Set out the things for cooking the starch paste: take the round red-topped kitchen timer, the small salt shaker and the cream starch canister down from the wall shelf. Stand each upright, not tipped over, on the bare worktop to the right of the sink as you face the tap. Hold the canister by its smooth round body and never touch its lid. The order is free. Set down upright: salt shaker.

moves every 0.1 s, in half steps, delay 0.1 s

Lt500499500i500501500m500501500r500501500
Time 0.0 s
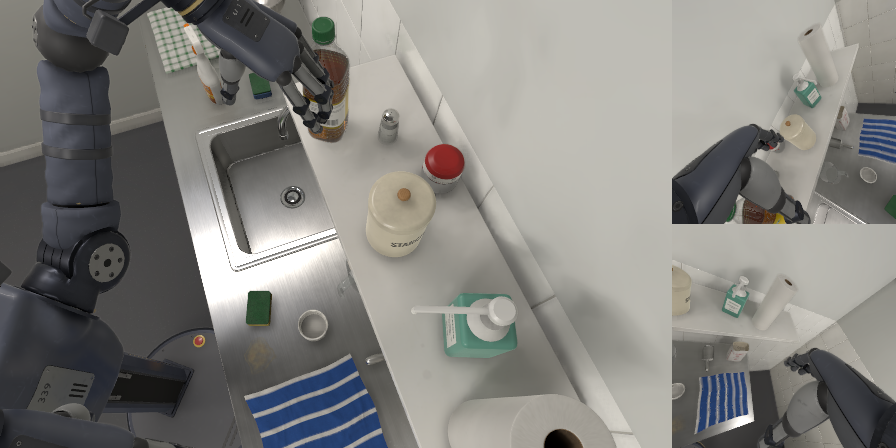C567 R456608242500600500595500469096t515488623i521606624m504606625r487607622l472604602e395589183 L480607334500600500405500531096t515512623i521394624m504394625r487393622l472396602e406612369

L509506505500494500500t500491501i500509501m500509500r500509500l500507504
L523514513499484502500t500488501i500513501m500512500r500512500l500509505
L539524522501476502500t500485501i500514501m500512500r500512500l501509504
L550530528501470502500t500487500i500512500m500512500r500512500l501510504
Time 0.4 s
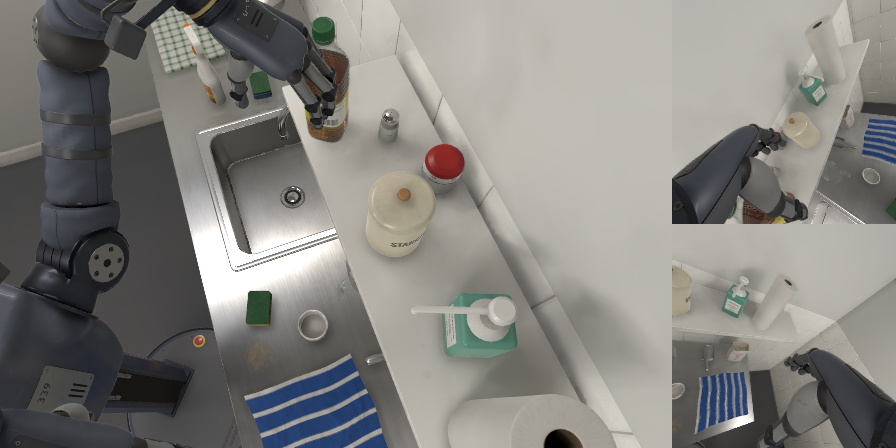C567 R456608242500600500595500469096t515488623i521606624m504606625r487607622l472604602e395589183 L485609336499600500402499521078t515500624i521408626m504406625r487405622l472404607e407612368

L555534531501464504500t500488500i500511500m500512500r500512500l500508502
L559538534501462504500t500494500i500509500m500511500r500511500l500509501
L562540535501462502500t500495500i500504500m500505500r500505500
L564542538499462502500t500499500i500501500m500500499r500503500l500504500
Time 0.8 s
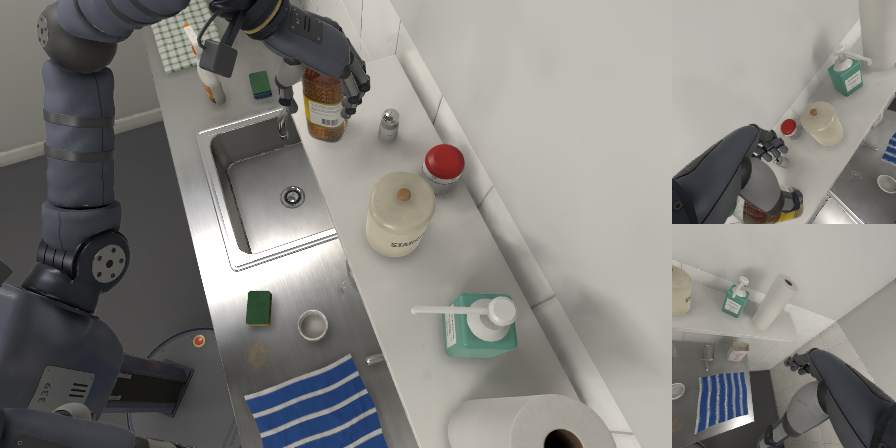C567 R456608242500600500595500469096t515488623i521606624m504606625r487607622l472604602e395589183 L498618344496600500400496494055t515489624i521420626m504419625r488418622l473416609e411610366

L565544540499462504500t500490499i500504499m500502499
L565548542499462504500t500498500i500501500m500502500
L563550546499462502500t500493499i500505499m500503500r500501500
L558554549501462502500t500503500i500499500m500501500
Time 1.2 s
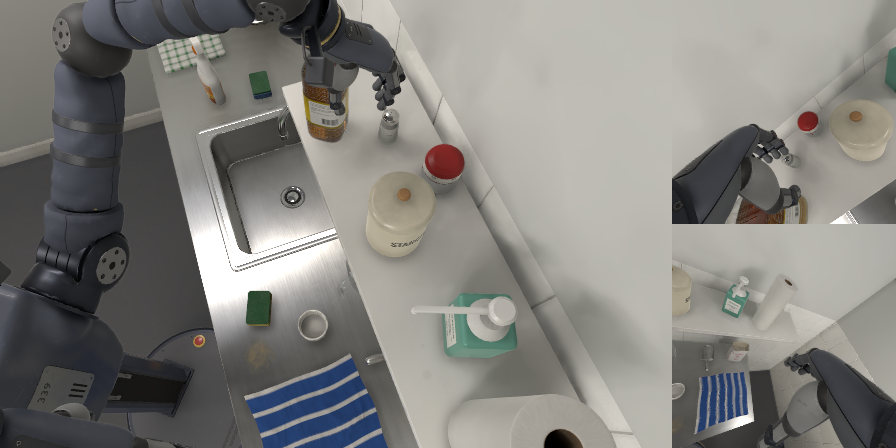C567 R456608242500600500595500469096t515488623i521606624m504606625r487607622l472604602e395589183 L512628353493600497406493466047t515483624i521422625m504420625r488419622l472417609e419609363

L551552547501464502500
L544548542499468502500m500500501
L533540535499474502500
L525532528499478502500
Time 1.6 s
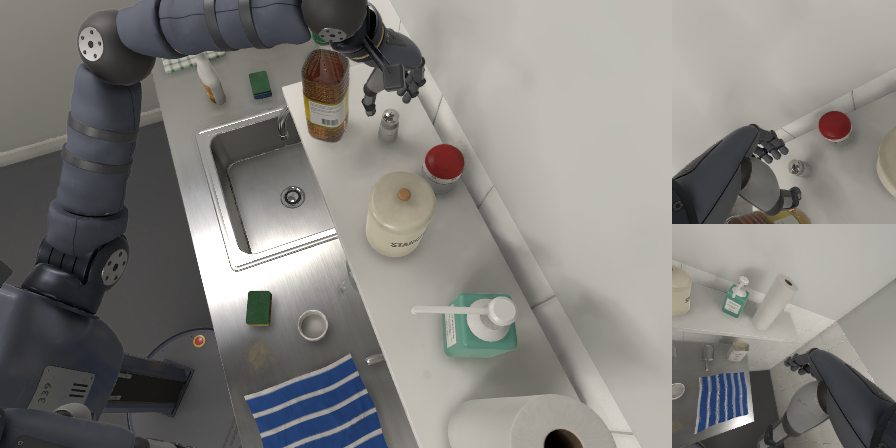C567 R456608242500600500595500469096t515488623i521606624m504606625r487607622l472604602e395589183 L521638362492600495417490444050t515486624i521421625m504420625r488420622l472417609e427609360

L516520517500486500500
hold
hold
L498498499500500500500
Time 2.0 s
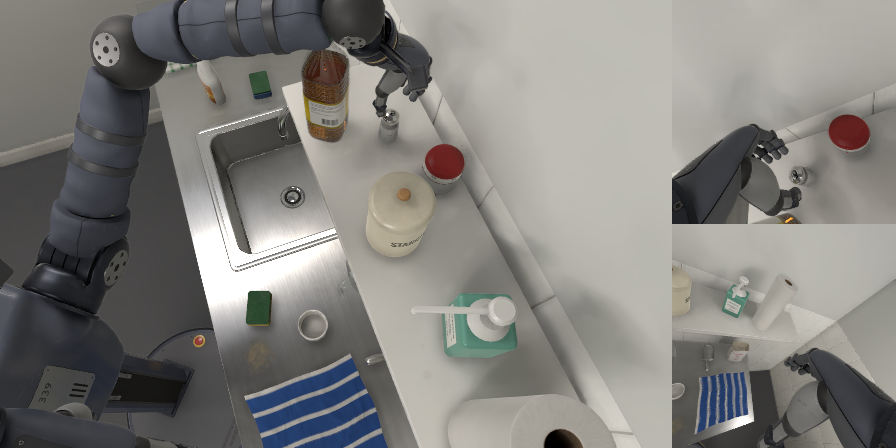C567 R456608242500600500595500469096t515488623i521606624m504606625r487607622l472604602e395589183 L524641364492600494421490439050t515486624i521421625m504421626r488420622l472417609e430610359

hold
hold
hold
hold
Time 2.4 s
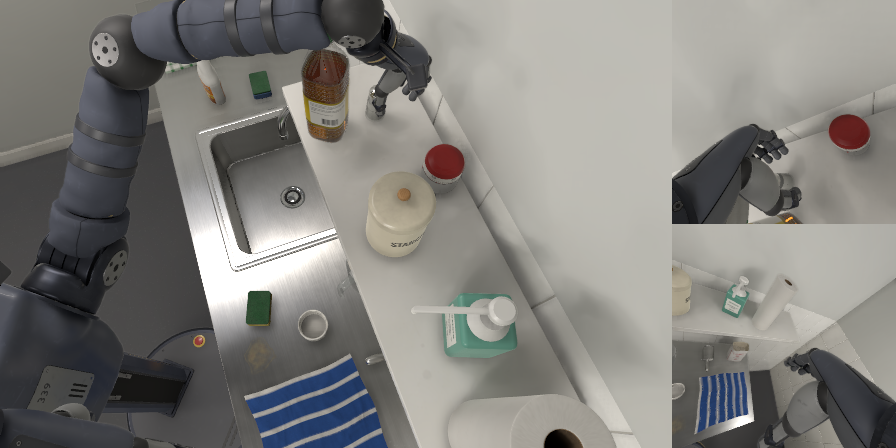C567 R456608242500600500595500469096t515488623i521606624m504606625r487607622l472604602e395589183 L524641365492599494421490439050t515486624i521421625m504421626r488420622l472417609e430610359

L500494508496508499500
L499486518490518499500
L497484532485524500500
L493490544484526499500
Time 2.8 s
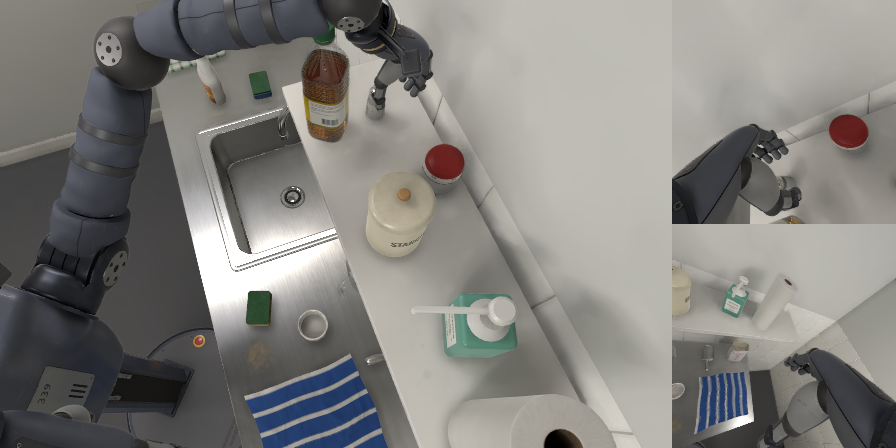C567 R456608241500600500595500469096t515488623i521606624m504606625r487607622l472604602e395589183 L523639368491599489415487449050t515486624i521421625m504421626r488420622l472418609e430613361

L483500557484528499500
L475508563483528501500
L474514559484528499500
L475518549487526500500
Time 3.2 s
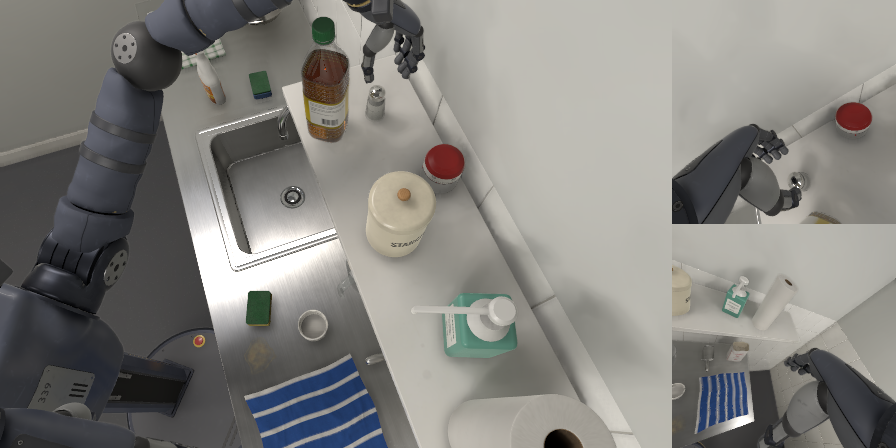C567 R456608242500600500595500469096t515488623i521606624m504606625r487607622l472604602e395589183 L519640380488597478406482470050t515486624i521421625m504421626r488420622l472418609e431621367

L479516535491522502500
L486514525493516502500
L492508512496508501500
L497502503
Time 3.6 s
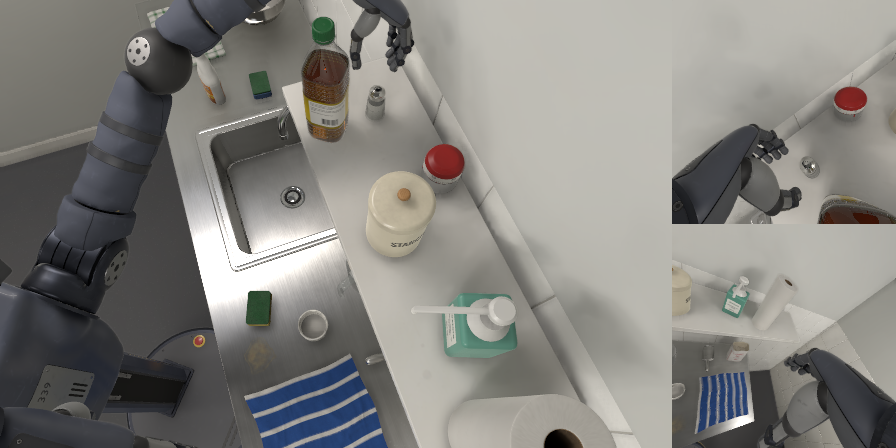C567 R456608242500600500595500469096t515488623i521606624m504606625r487607622l472604602e395589183 L515643386484595474404480483050t515486624i521421625m504421626r488420622l472418609e433625369

hold
hold
hold
hold
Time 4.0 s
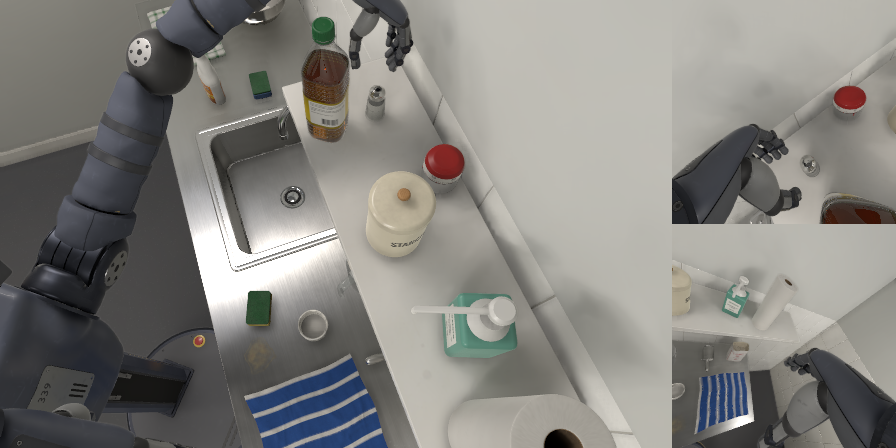C567 R456608242500600500595500469096t515488623i521606624m504606625r487607622l472604602e395589183 L515643386484595474404480483050t515486624i521421625m504421626r488420622l472418609e433625369

L503516489
L504534478
L504546472
L505548470t500496500i500504500m500505499r500504500l500504500e479522521
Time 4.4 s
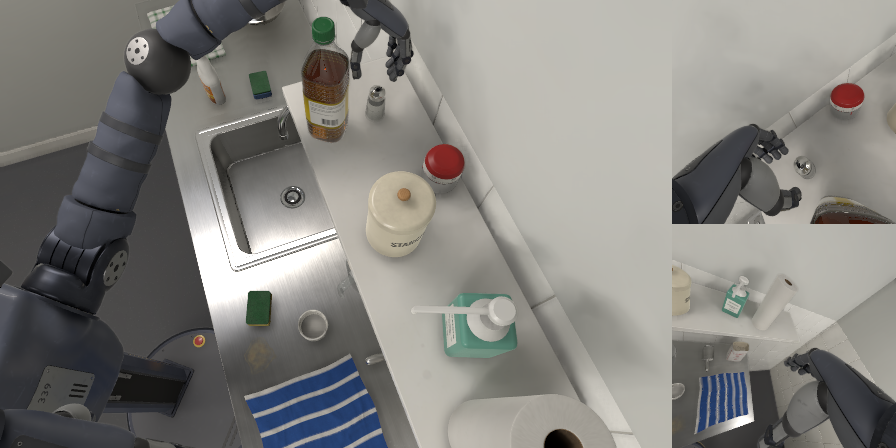C567 R456608242500600500595500469096t515488623i521606624m504606625r487607622l472604602e395589183 L516649383485595474404480483050t515486624i521421625m504421626r488420622l472418609e430628372

L504542474t500495500i500505500r500505500l500505500
L504530480t500495500i500505500m500505500r500505500l500505500
L502516488t500496500i500505500m500504500r500505500l500505500
Lt500497500i500504500m500504500r500505500l500505500
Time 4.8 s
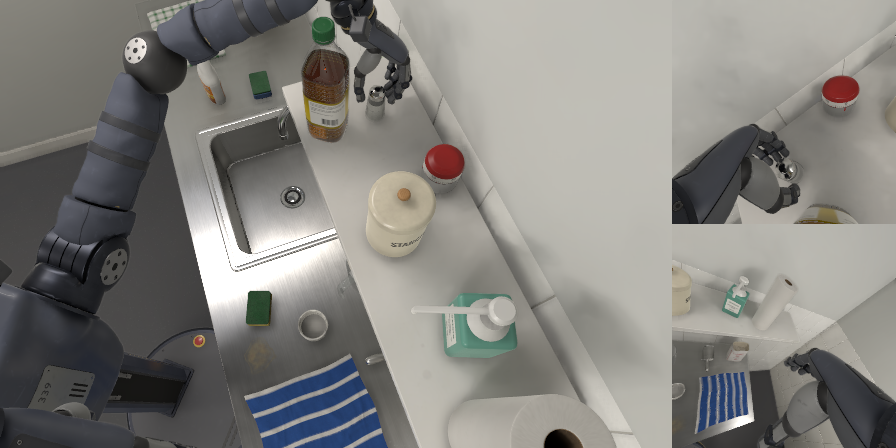C567 R456608242500600500595500469096t515488623i521606624m504606625r487607622l472604602e395589184 L517656378484595474404480483039t515480624i521427625m504427625r488426622l472424609e427632375

L500500500t500497500i500504500m500505500r500505500l500505500
Lt500497500i500504500m500505500r500505500l500505500
Lt500497500i500504500m500504500r500505500l500505500
Lt500496500i500504500m500505500r500505500l500505500
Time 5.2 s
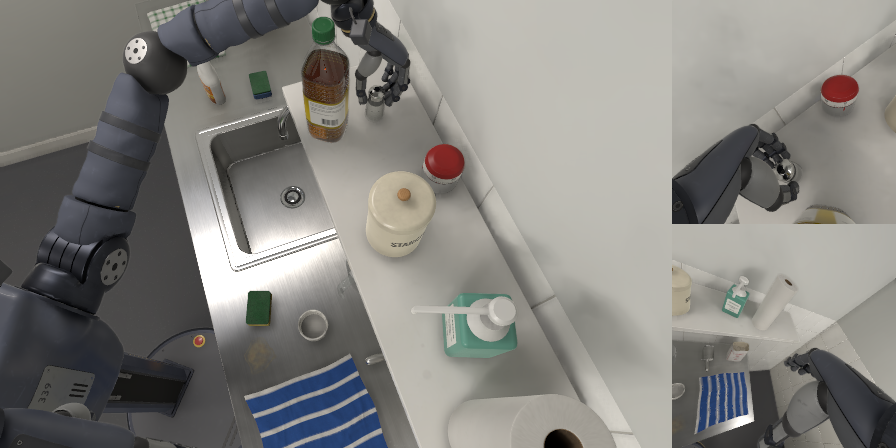C567 R456608242500600500595500469096t515488623i521606624m504606625r487607622l472604602e395589184 L517656378484595474404480483030t515477624i521432625m504432625r488432622l472430609e427632375

Li500504500m500502500r500505500l500505500
Lt500501500i500505500m500499500r500505500l500505500
Lt500496499i500501499m500501499
Lt500488498i500504499m500504499
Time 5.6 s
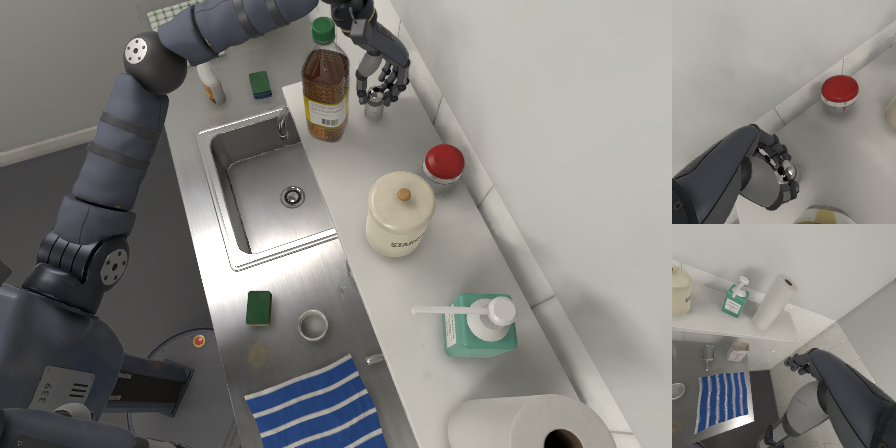C567 R456608242500600500595500469096t515488623i521606624m504606625r487607622l472604602e395589184 L517656378484595474404480483029t515478624i521435625m504433625r488438622l472436609e427632375

Lt501486497
L500498500t501490498
L500488500t501489497i500506498
L501478498t500490498m500505498
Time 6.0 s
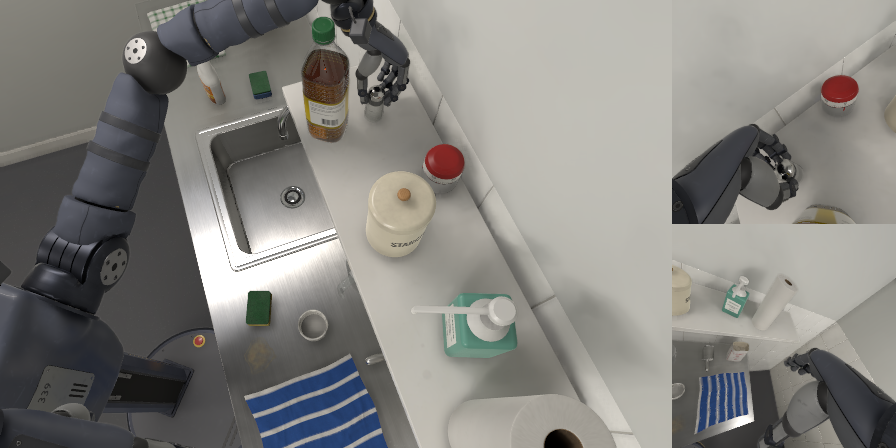C567 R456608242500600500595500469096t515488623i521606624m504606625r487607622l472604602e395589184 L517655378484595474404480483026t516474624i521434626m504433626r488439622l472437609e427631375

L501468498t500489498i499508498m500507498r500501500l500501500
L499464498
L499474498t501486497i499508498r500501500
Lt501484496i500509498
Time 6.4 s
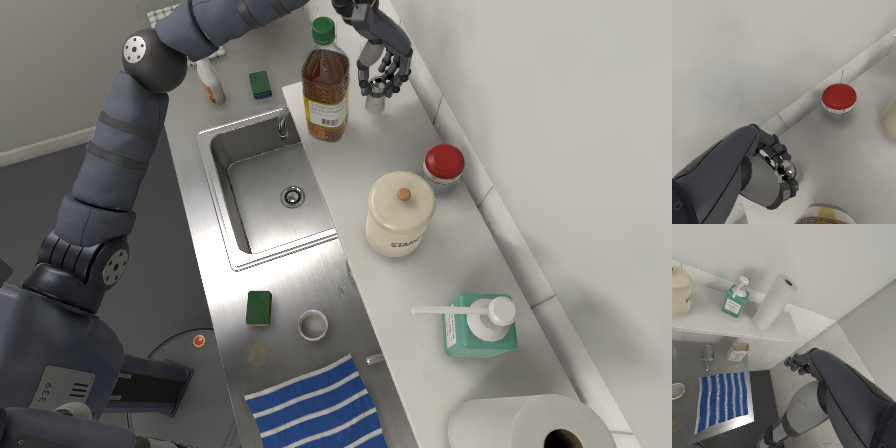C567 R456608242500600500595500469096t515488623i521606624m504606625r487607622l472604602e395589184 L517649378485595474404480483026t515475624i521435625m504434626r488440622l472438609e429627372

Lt501483495
Li500510497m501507497
Lt501484496
hold
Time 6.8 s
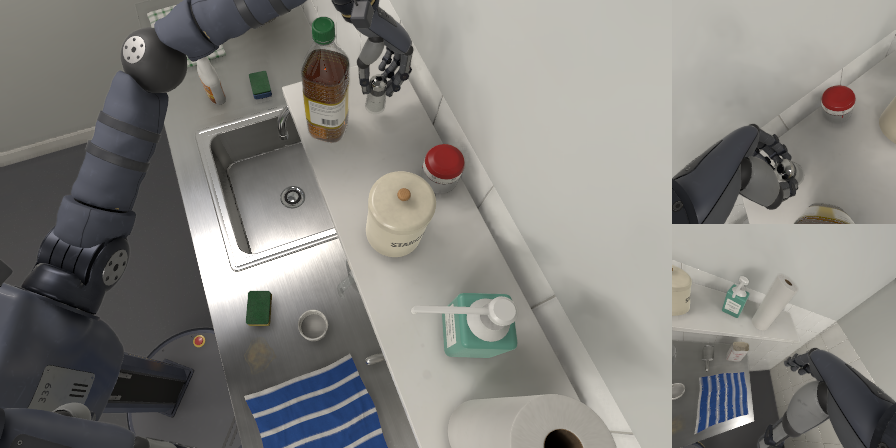C567 R456608242500600500595500469096t515488623i521606624m504606625r487607622l472604602e395589184 L517649378484595474404480483025t516474624i521435625m504433626r488440622l472438609e429627372

L500488487500506500500
L501470469500514500500
L504454453502520501500
L507446442500524500500
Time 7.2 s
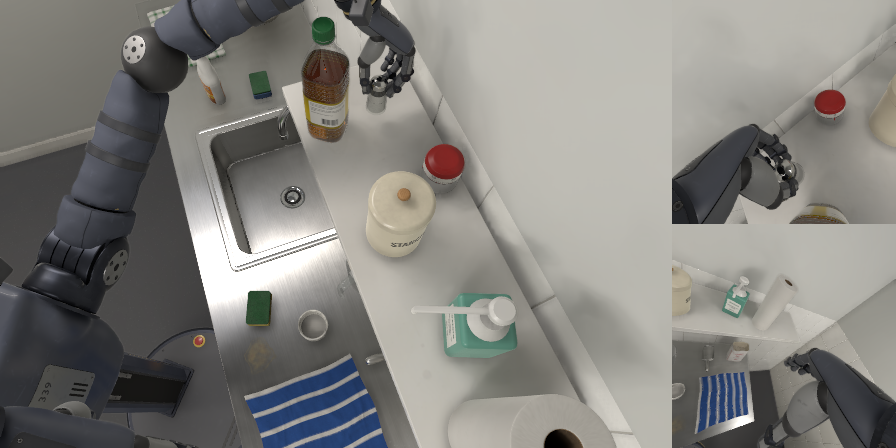C567 R456608242500600500595500469096t515488623i521606624m504606625r487607622l472604602e395589184 L518644373482595476403480491025t516474624i522435625m504434626r488440622l472438609e431624369

L504442432500528500500
L492442422500532500500
L470452418500534500500
L448470417500532500500
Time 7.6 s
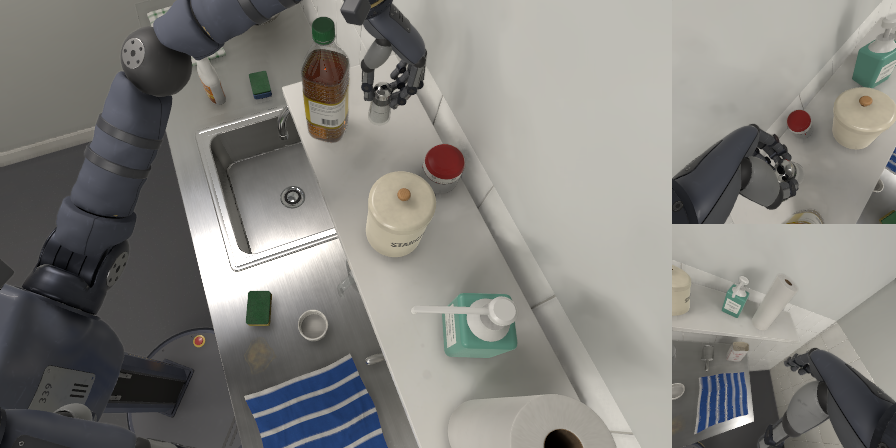C567 R457608241500600500595500469096t515488623i521606624m504606625r487607622l472604602e395589184 L516632357477595481403479514025t516474624i522435625m504434626r488440622l472438609e434618363

L430488420498530499500
L420502426498528499500
L421518428498526499500e454528541
L428532428500524500500
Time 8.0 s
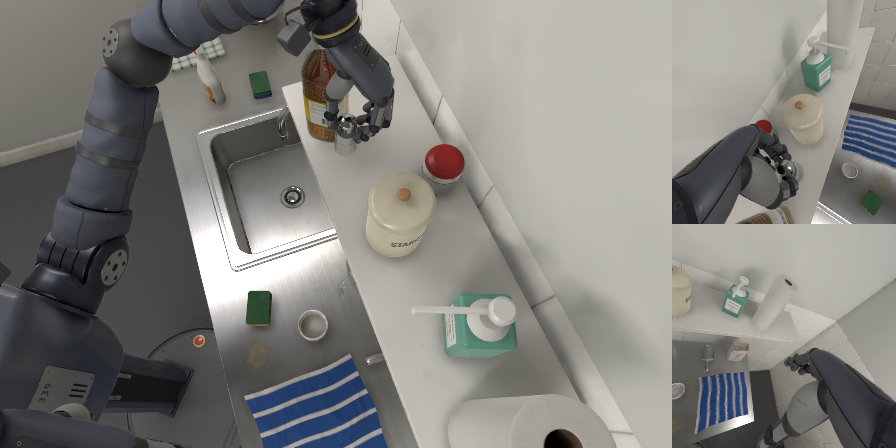C567 R456608242500600500595500469096t515488623i521606624m504606625r487607622l472604602e395589184 L500632341474596486408480534025t516474624i522435625m504434626r488440622l472438609e424621371

L434546428499524502500
L439558432499524502500
L446568436498520501500
L453578442498518501500
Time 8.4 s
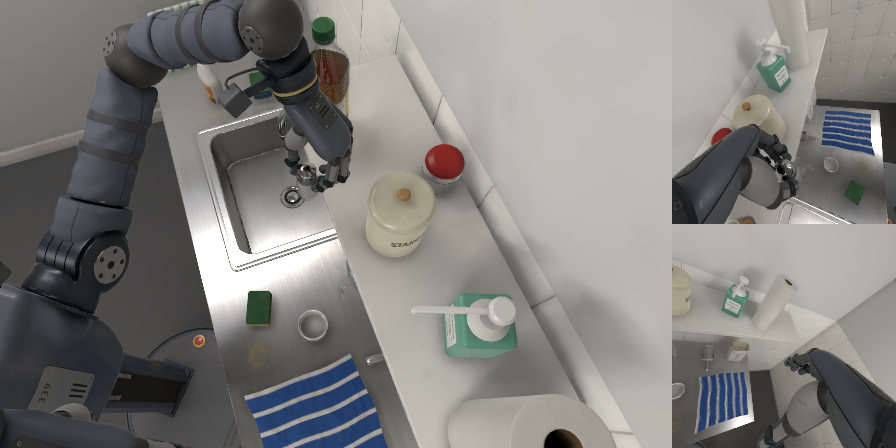C567 R456608241500600500595500469096t515488623i521606624m504606625r487607622l472604602e395589183 L486644326472596491415480549025t516474624i522435625m504434626r488440622l472438609e420633378

L460586446500516500500
L467590450500516500500
L471592452499514502500
L470594453499514502500
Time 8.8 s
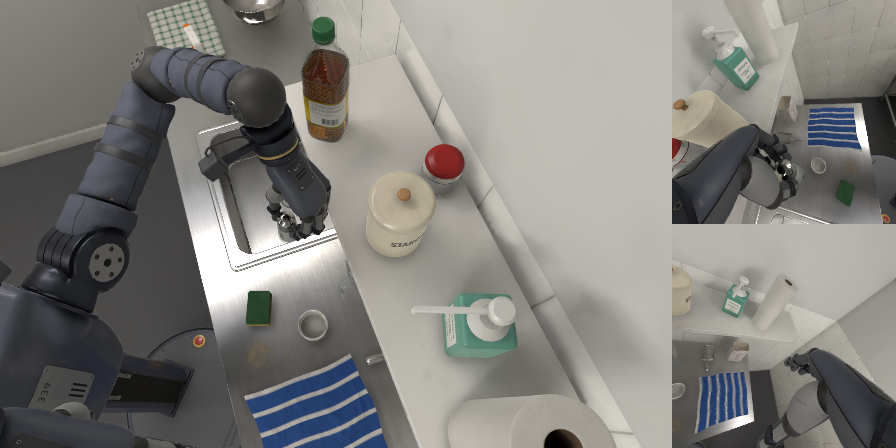C567 R456608242500600500595500469096t515488623i521606624m504606625r487607622l472604602e395589183 L478664315471596494422480559025t516474624i522435625m504434626r488440622l472438609e424651382

L470594453500514500500
L473592452498514499500e541628481
L472594454500512500500e520606481
L473596457500512500500
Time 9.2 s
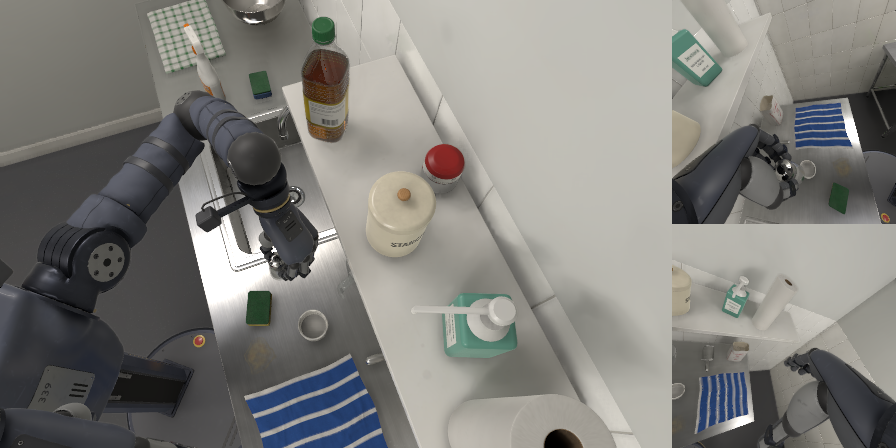C567 R456608242500600500595500469096t515488623i521606624m504606625r487607622l472604602e395589183 L472685305471596497428480567025t516474624i522435625m504434626r488440622l472438609e432677379

L475594457500512500500
L479596458500510500500
L484600462500508500500
L490602464500508500500
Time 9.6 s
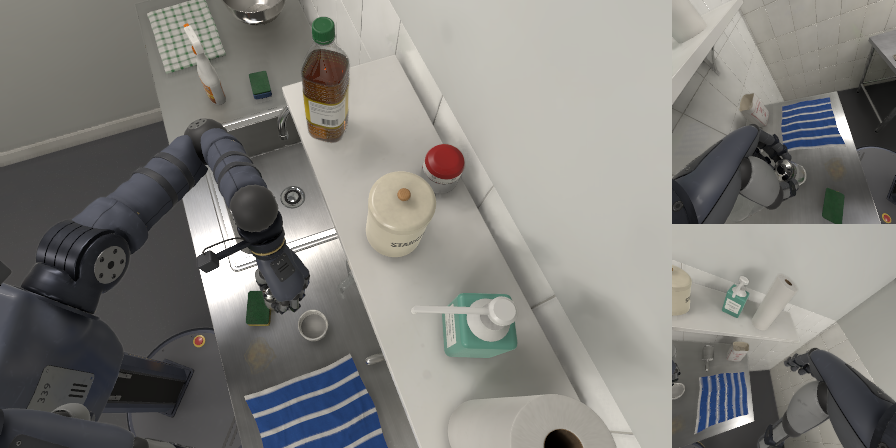C567 R456608242500600500595500469096t515488623i521606624m504606625r487607622l472604602e395589183 L468706296470595499433480572025t516474624i522435625m504434626r488440622l472438609e430692375

L495602467500508500500
L499600468
L500602471500502500500
L504604472500502500500
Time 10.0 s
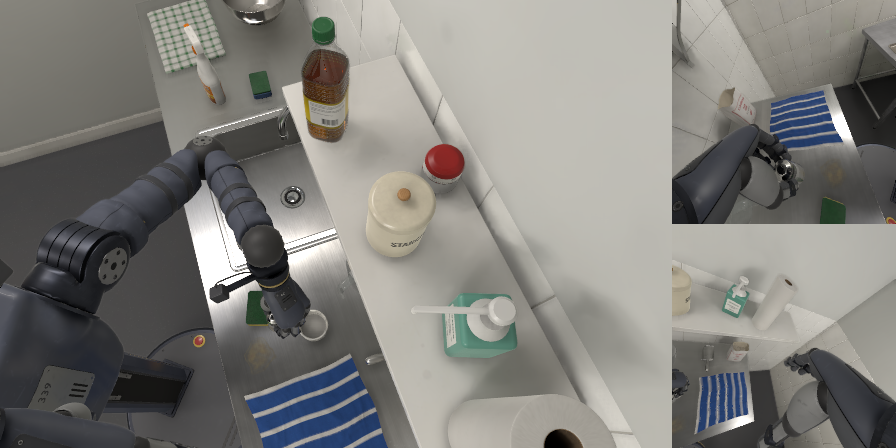C567 R456608242500600500595500469096t515488623i521606624m504606625r487607622l472604602e395589183 L467729289470595501437479575025t516474624i522435625m504434626r488440622l472438609e427702372

L507604475
L509602476501502498500e480554471
L509604476
L509602476
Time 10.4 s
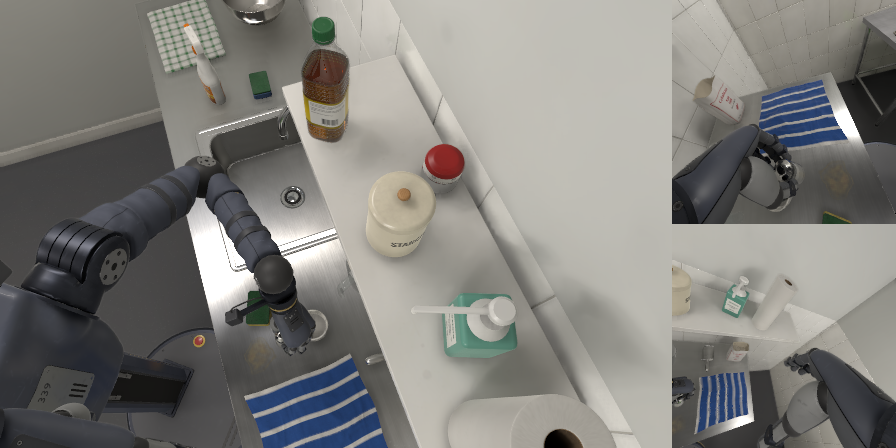C567 R456608242500600500595500469096t515488623i521606624m504606625r487607622l472604602e395589183 L469752284470595501438479575025t516474624i522435625m504434626r488440622l472438609e423714365

L506596479
L505588485
L503576490498502499500
L501562496
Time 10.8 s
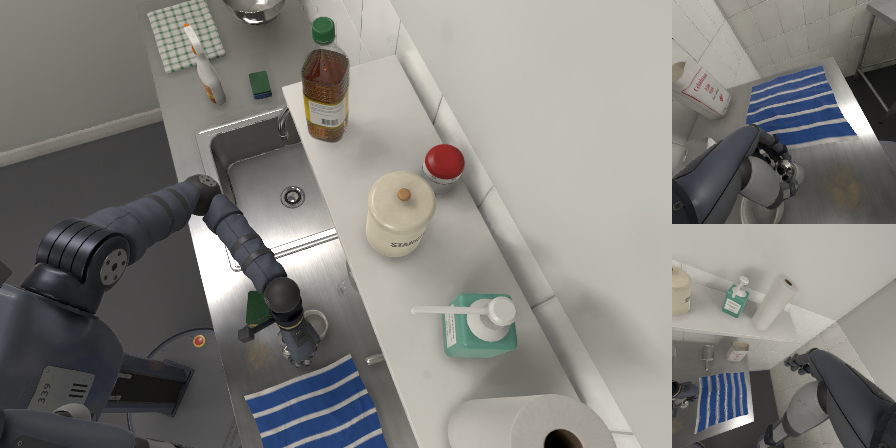C567 R456608242500600500595500469096t515488623i521606624m504606625r487607622l472604602e395589183 L470771280470595501438479576025t516474624i522435625m504434626r488440622l472438609e420721360

L501548498
L500534500
L500518500
hold
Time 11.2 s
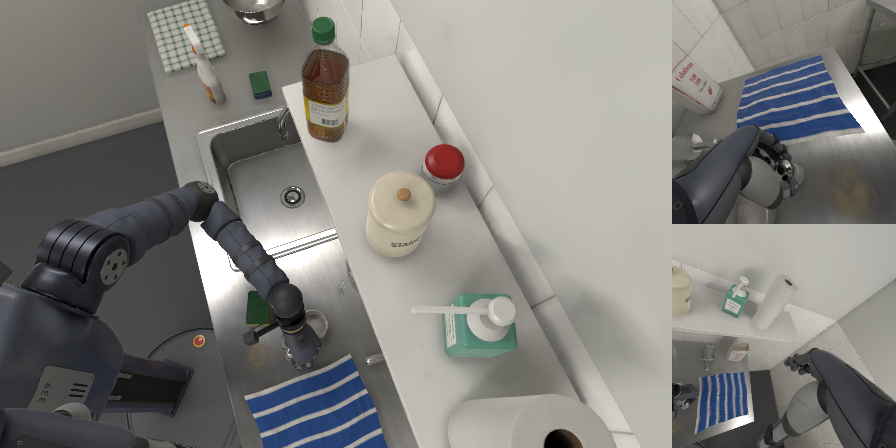C567 R456608242500600500595500469096t515488623i521606624m504606625r487607622l472604602e395588183 L470779280470595501438480576025t516475624i522435625m504434625r488440622l472438609e418723358

hold
hold
hold
Lt500491498i499504499m500504499
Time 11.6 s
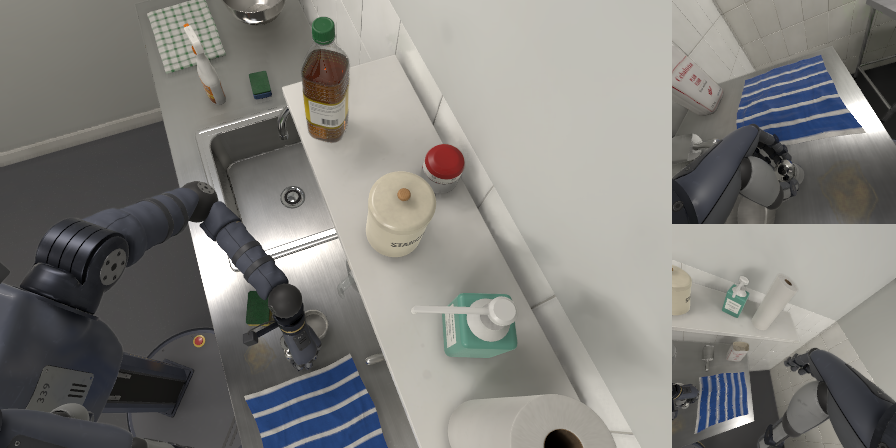C567 R456608242500600500595500469096t515488623i521606624m504606625r487607622l472604602e395589183 L470779280470595501438480576025t516475624i522435625m504434625r488440622l472438609e418723358

L500500500t499500500i500500501m500500501
Lt500501500i500498500m500498500r500498500l500498500
Lt500502500i500498500m500497500r500497500l500497500
Lt500503500i500496500m500496500r500495500l500495500
L501494502t500507500i500491500m500492500r500489500l500489500
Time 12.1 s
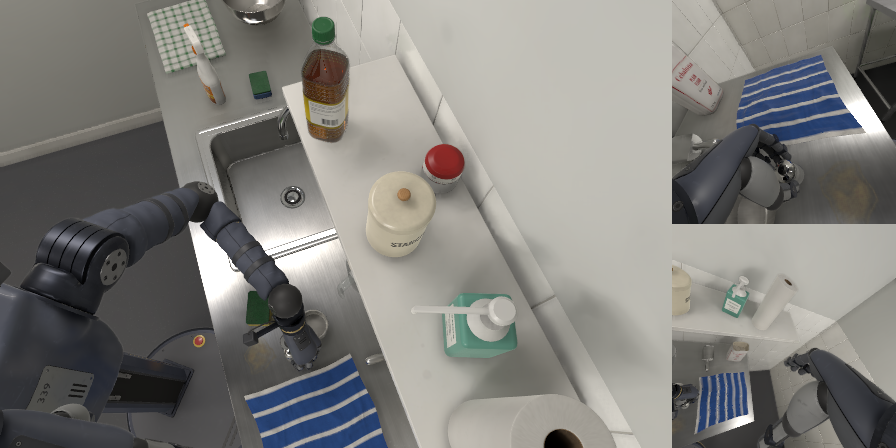C567 R456608242500600500595500469096t515488623i521606624m504606625r487607622l472604602e395589183 L470779280470595501438480576030t516478625i521433626m504432625r488438622l472436609e418723358

L503472503t499510500i500489500m500489500r500483500l500487500
L507446506500498500500t499507500i500491500l501488500
L509422513498494501500t499503500l501492500
L507406519494490505500e508470528
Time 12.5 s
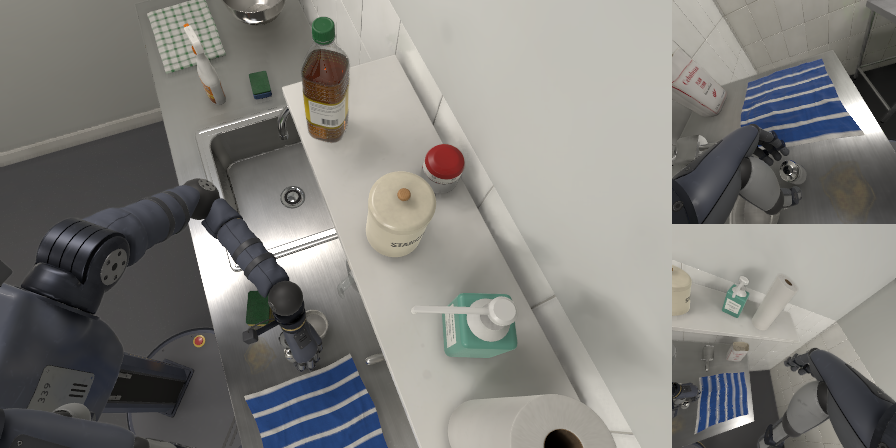C567 R456608242500600500595500469096t515488623i521606624m504606625r487607622l472604602e395589183 L471771281470595500437480575050t515486625i522421626m504421626r488421622l472421609e420719361

L503398526489482507500l500498500
L497394530487476509500t500502500i499497500m500497500r500497500l500496500
L495392532483472509500t500511500i499489500m500489500r500489500l500492500
L494394534480470511500t500519500i500481500m500481500r500481500l500486497e471462535
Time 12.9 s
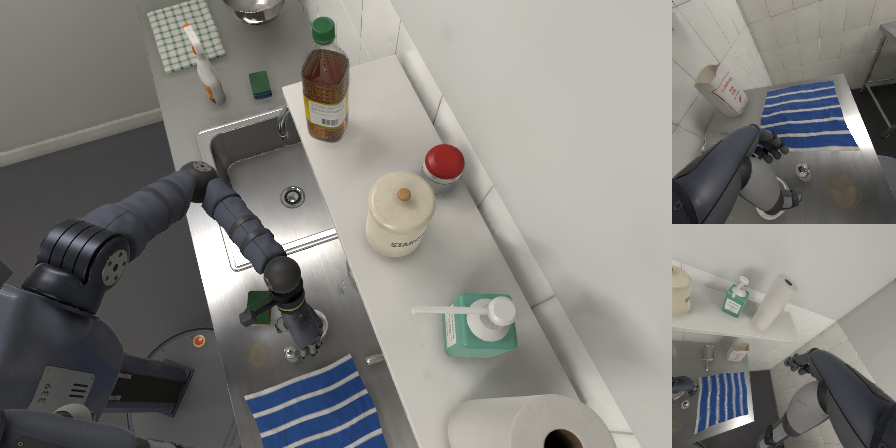C567 R456608242500600500595500469096t515488623i521606624m504606625r487607622l472604602e395589183 L472748286467593488428483567054t515488625i521419626m504418626r488418622l473416609e418710370

L494394534481470509500t500521499i500481500m500479500r500479500l500485494e465474527
L494394534481470509500l500489495e466486517
L494394534481470507500i500494499l499492496
L494394534479468506500i500497499
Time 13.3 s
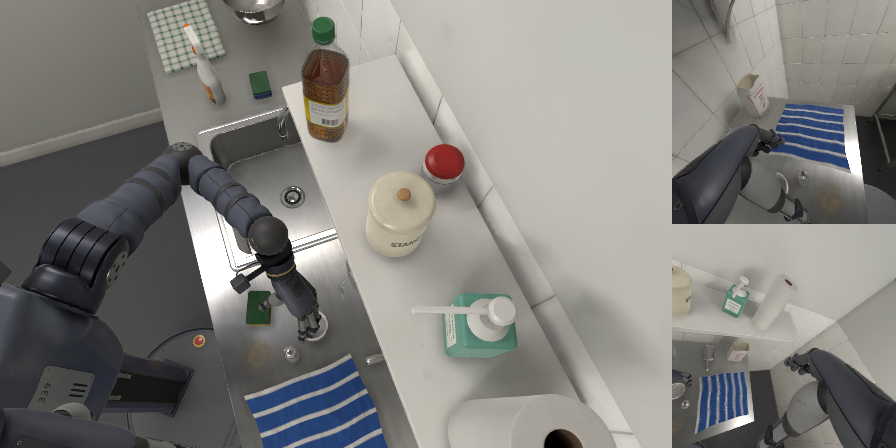C567 R456608242500600500595500469096t515488623i521606624m504606625r487607622l472604602e395589183 L471725293467588466415487551096t515510624i521398625m504396626r488396622l472399604e410707374

L494394534479468506500l500499499
L492394533478468504500
L492394533479470502500
L492396533479470502500
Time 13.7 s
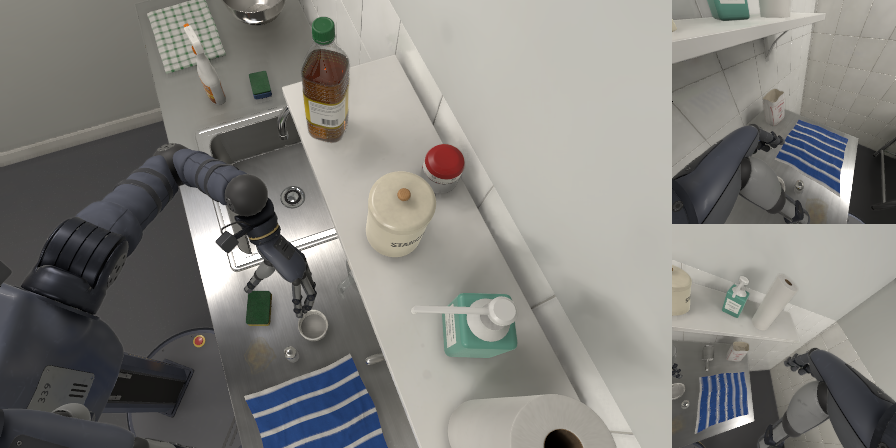C567 R456608242500600500595500469096t515488623i521606624m504606625r487607622l472604602e395589183 L469702300475580446405492531096t515511624i521400626m504395626r488395622l472397603e407709373

L494394534479468502500
L496396534479468500500
L500400534480468498500
L506404535480468498500
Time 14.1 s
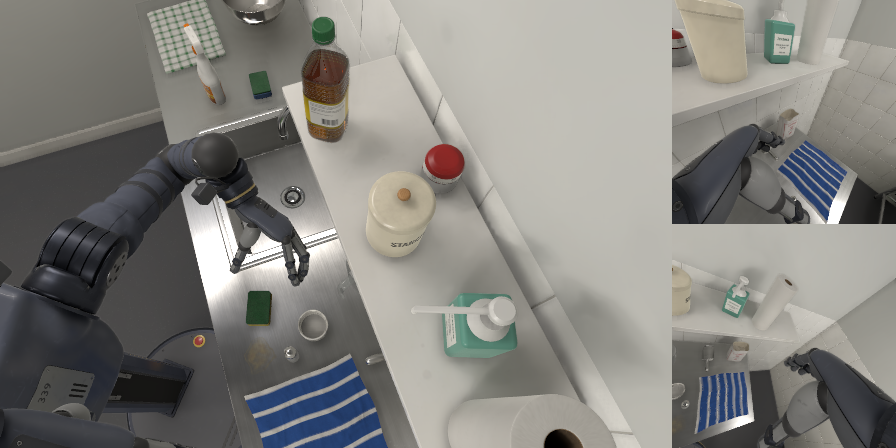C567 R456608242500600500595500469096t515488623i521606624m504606625r487607622l472604602e395589183 L469679306490571430401495509096t515511623i521400626m504395626r488395622l472397602e411707374

L514410536478468498500
L523418536480468496500
L533428537483466495500
L545438539483466493500
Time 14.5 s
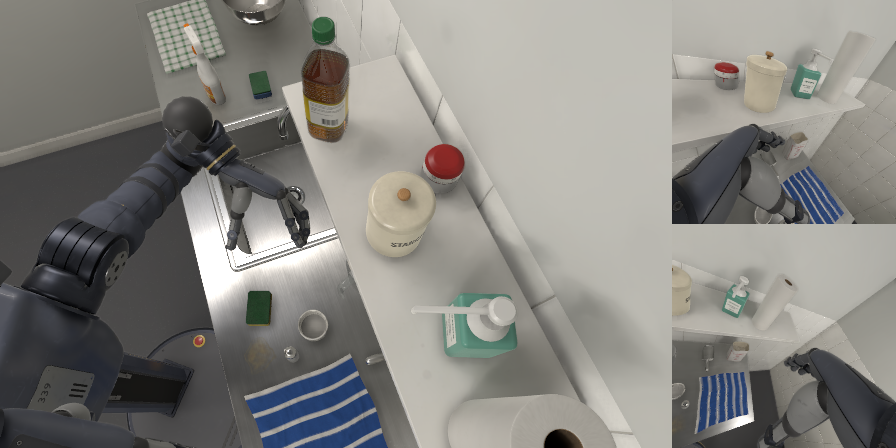C567 R456608242500600500595500469096t515488623i521606624m504606625r487607622l472604602e395589183 L473659314510560420401497485096t515511623i521400626m504395626r488395622l472397602e416700377

L565454542483466493500
L580468545486466492500
L590482542488464492500
L595494539490464493500
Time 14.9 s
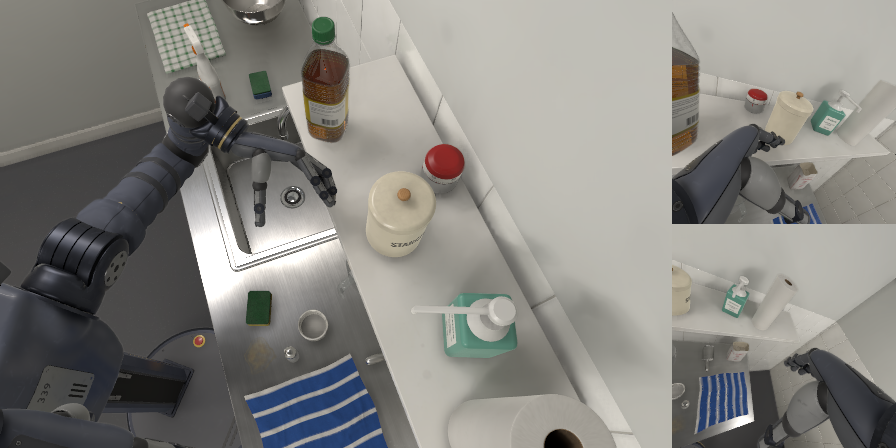C567 R456608242500600500595500469096t515488623i521606624m504606625r487607622l472604602e395589183 L489649323534549420408499461096t515511623i521400626m504395626r488395622l472397602e418695378

L590502533492466493500e500478508
L580504526493470494500e502476509
L563506519495476494500e505478506
L548506514497482497500
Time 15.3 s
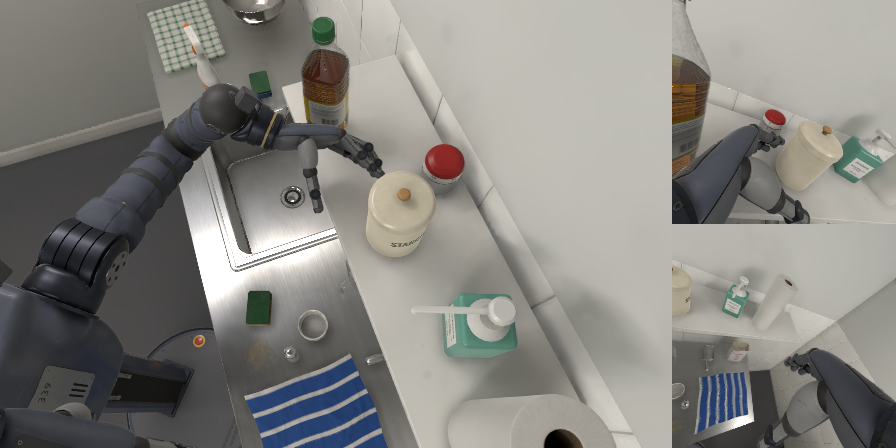C567 R456608242500600500595500469096t515488623i521606624m504606625r487607622l472604602e395589183 L508649330554543427420500440096t515511623i521400626m504395626r488395622l472397602e418690380

L527504508499488498500
hold
hold
hold
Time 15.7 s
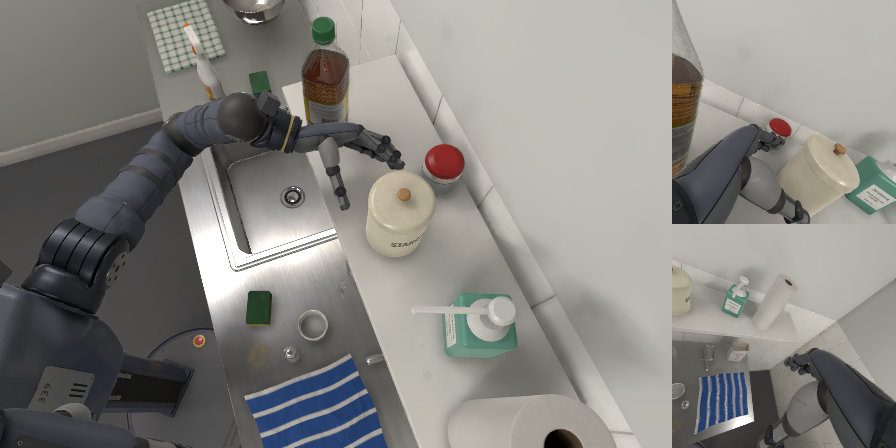C567 R456608242500600500595500469096t515488623i521606624m504606625r487607622l472604602e395588183 L513650332559541431424500435096t515511623i521400626m504395626r488395622l472397602e419689380

hold
Ll501502501
Lt500504499i500491497m500498499r500499500
Lt499512495i500484493m500491495r500494497l500499500
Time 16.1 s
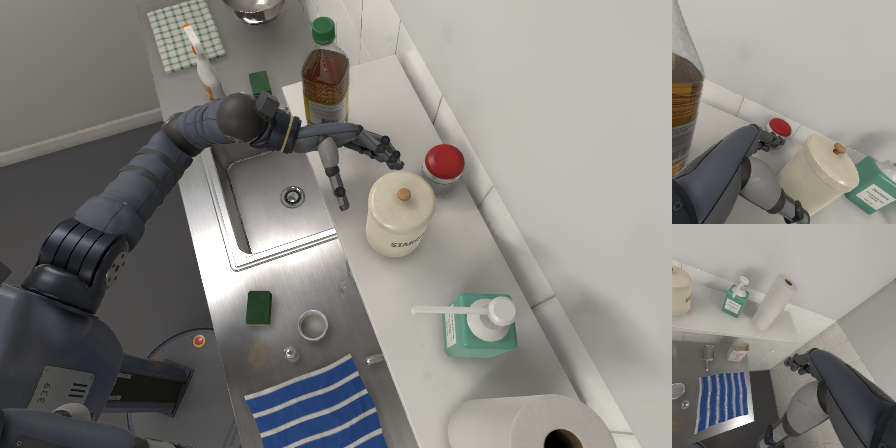C567 R456608242500600500595500469096t515488623i521606624m504606625r487607622l472604602e395588183 L513650332559541431424500435096t515512623i521398625m504395626r488395622l473398603e419689380

Lt499518490i500478488m500485491r500488493l499492495
Lt503520486i500478484m500484489r500480487l498486490
Lt501514488m500484488l497481483
Lt501508492i500494492m500489491l498485485
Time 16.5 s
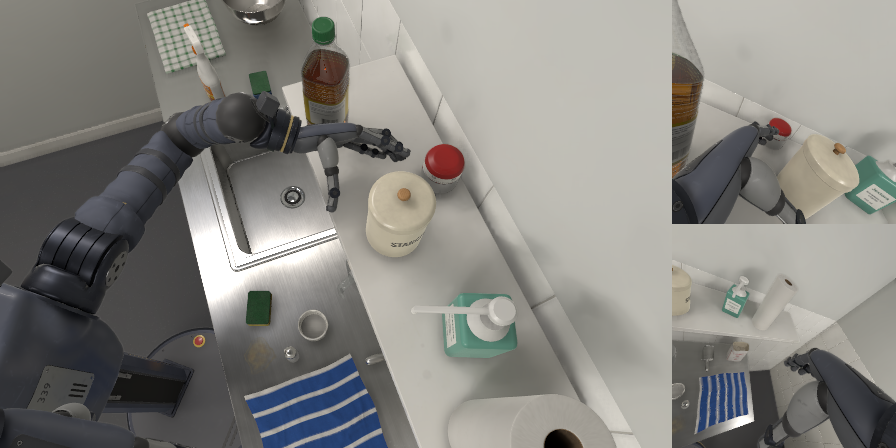C567 R456608242500600500595500469096t515488623i521606624m504606625r487607622l472604602e395588183 L513650332559541431424500435096t517534610i521373611m504376613r487376610l471384593e419689380

Lt497503497i500497496r500493494
Lt499501498l499496495
L501500496t500497503i500504504m500504504r500506504l501505505
L513508483t501489509i500512510m500512510r500513510
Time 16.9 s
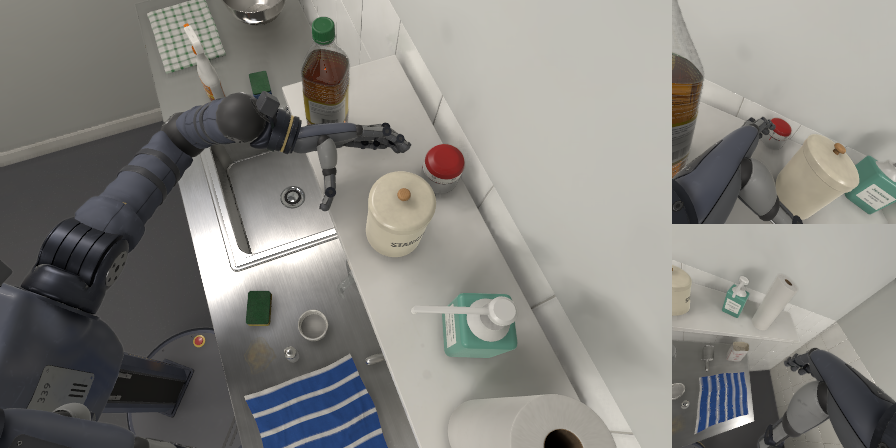C567 R456608242500600500595500469096t515488623i521606624m504606625r487607622l472604602e395588183 L513650332559541431424500435096t515536607i521372608m504371609r487371606l470378587e419689380

L526514468t500488509i500512510m500512510
L536520457t500490507i500507505m500505504r500505504l500504503
L542522452t500497503i500507505m500506504r500505503l500505504
L536520457t500503498i500507504m500506503r500505503l500507505
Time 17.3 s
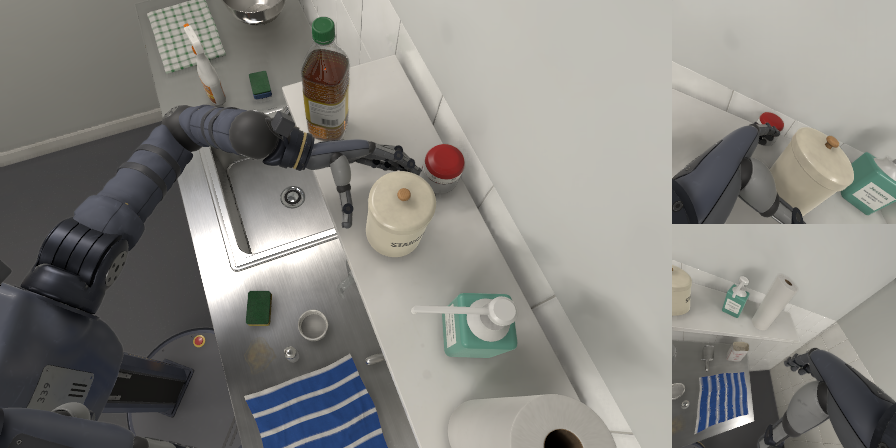C567 R456608242500600500595500469096t515488623i521606624m504606625r487607622l472604602e395588183 L520654323559541431424500435096t515523617i521383618m504382618r487383615l472389598e422682381

L526514468t500503498i500508504m500506503r500505503l500509506
L513508483t500500499i500508504m500505503r500504503
Lt500497502m500504503r500504503l499504503
Lt500495503i500505503m500504503r500505503l500504502
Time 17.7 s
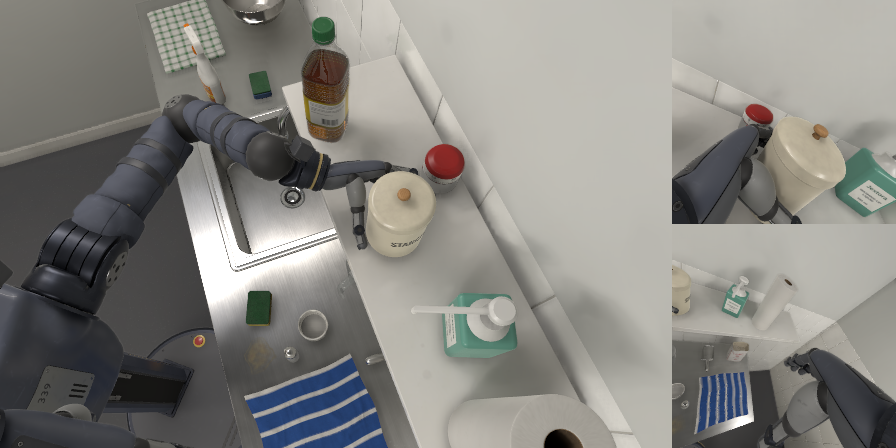C567 R456608242500600500595500469096t515488623i521606624m504606625r487607622l472604602e395588183 L524656319559541431424500435096t515524616i521393624m504389623r488389620l472399604e424677382

Lt500495503i500505502m500505503r500506502
Lt500495502i500501500m500505501r500506501l500498499
Lt500496502i500498499m500506500r500505500l500501501
Lt500496503m500505500r500505500
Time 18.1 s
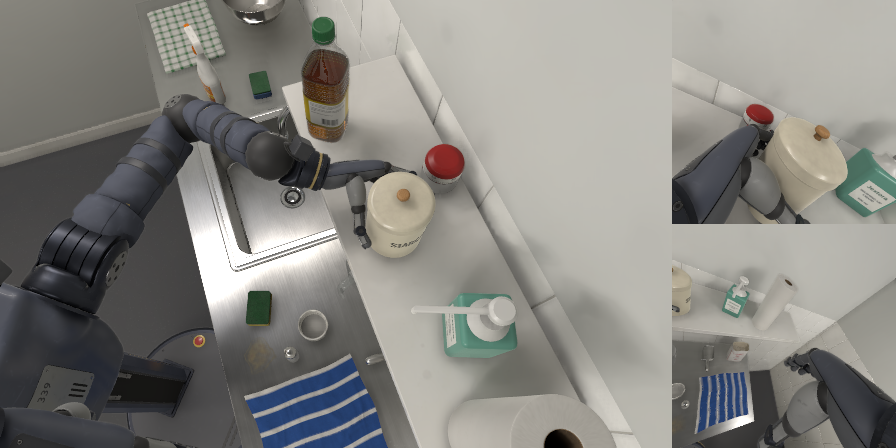C567 R456608242500600500595500469096t515488623i521606624m504606625r487607622l472604602e395588183 L524656319559541431424500435096t515518619i521396625m504396625r488397621l472400605e424677382

Lt500497503m500506501r500505500
Lt500495502i500498499m500506500r500506500l500505502
Lt500493503m500505500r500506500l500505502
Lt500497501i500498499m500505500r500506500l500505502
